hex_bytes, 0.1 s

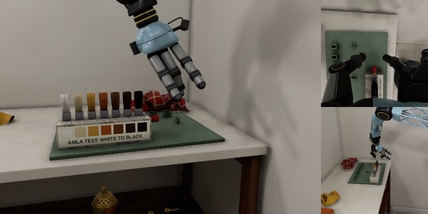R 38 102 716, 39 92 10, 25 0 -97, 47, tips 0 -36 176, 30 124 157, 0 34 178, -30 121 160. Camera 246, 0 22 98, 100 0 0

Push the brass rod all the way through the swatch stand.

83F7FF7C6800800800AF2800800800800800800800800800800800800
